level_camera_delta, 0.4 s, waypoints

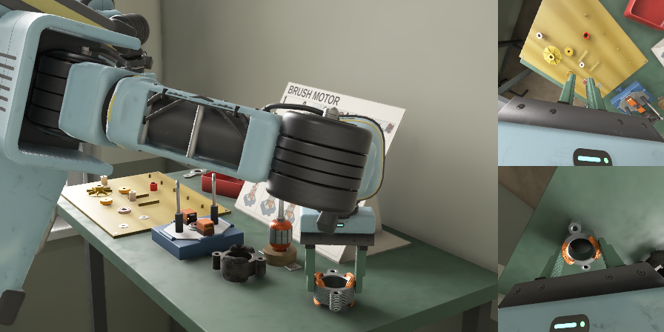R 135 476 988, 0 100 0, -100 0 6, 63. L -254 338 1468, 0 100 0, 86 0 -52, 21. Base. Camera 500, 0 28 96, 100 0 0

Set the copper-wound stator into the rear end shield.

R498477501500499500489 L500500500500500500499 B500500500
